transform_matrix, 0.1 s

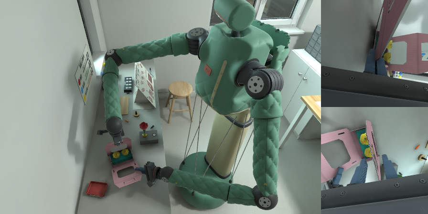R 714 -138 217, -4 -28 -96, -16 -95 28, 36. L 666 7 53, 59 -74 -33, -8 -46 88, 2. Base. Camera 883 675 1244, -36 -62 -69, -86 51 -1
right matrix: 0.987 -0.155 -0.039 0.714 -0.160 -0.947 -0.277 -0.138 0.006 0.280 -0.960 0.217; gripper: 0.036
left matrix: 0.804 -0.079 0.589 0.666 0.496 -0.459 -0.737 0.007 0.329 0.885 -0.330 0.053; gripper: 0.002
base: 0.000 0.000 0.000

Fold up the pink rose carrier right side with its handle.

right matrix: 0.987 -0.159 -0.026 0.731 -0.161 -0.971 -0.176 -0.137 0.003 0.178 -0.984 0.245
left matrix: 0.804 -0.079 0.589 0.666 0.494 -0.463 -0.736 0.009 0.331 0.883 -0.333 0.052; gripper: 0.000
